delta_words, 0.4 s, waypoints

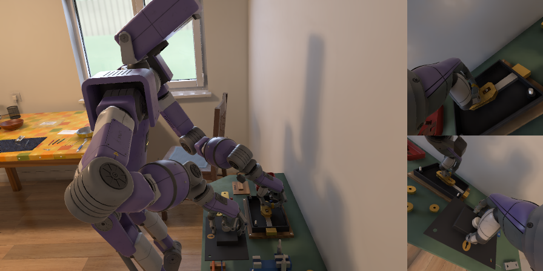R 31 599 701, 0 100 0, 100 0 -2, 55, tips 14 12 124, 24 82 125, 6 82 125, -11 43 56. L 206 650 867, 5 100 -2, -99 5 12, 0, tips 18 -35 106, 19 -55 108, 6 -45 62, -10 -43 55. Base. Camera 686, -2 38 92, 100 6 0

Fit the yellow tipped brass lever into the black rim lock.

R up 2 close 15t503541488i499480497m500478494r500500500 L left 1 down 5 open 1t501493497i501507496m500501501r500500500 B500500500
